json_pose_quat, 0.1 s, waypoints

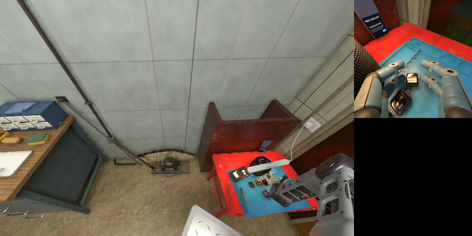R 850 -241 46, 77 -21 -60, -27 -96 0, 32, tips 18 -25 147, 18 24 147, -18 25 147, -18 -25 147. Base. Camera 240 230 964, 61 35 -71, 50 -87 0
{"arm": {"position": [0.850, -0.241, 0.046], "rotation": [0.060, 0.887, -0.122, 0.440], "gripper": 0.032, "thumb": [0.018, -0.025, 0.147], "index": [0.018, 0.024, 0.147], "middle": [-0.018, 0.025, 0.147], "ring": [-0.018, -0.025, 0.147]}, "base": [0.000, 0.000, 0.000]}

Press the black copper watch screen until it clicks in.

{"arm": {"position": [0.848, -0.241, 0.046], "rotation": [0.062, 0.880, -0.121, 0.455], "gripper": 0.038, "thumb": [0.018, -0.026, 0.147], "index": [0.018, 0.027, 0.147], "middle": [-0.018, 0.028, 0.147], "ring": [-0.018, -0.028, 0.147]}}
